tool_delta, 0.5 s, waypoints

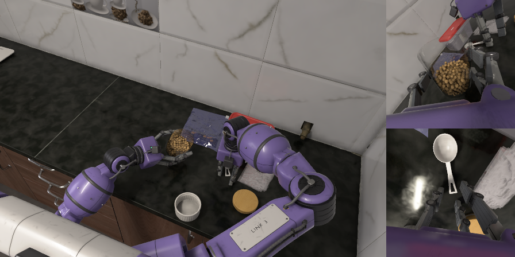R 174 921 641, 0 100 0, 95 0 -31, 37. L -9 841 707, 81 26 53, 40 42 -81, 88. Camera 942, 4 73 68, 100 -5 0

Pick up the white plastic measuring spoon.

R500500504500500499464 L501500500500500500482
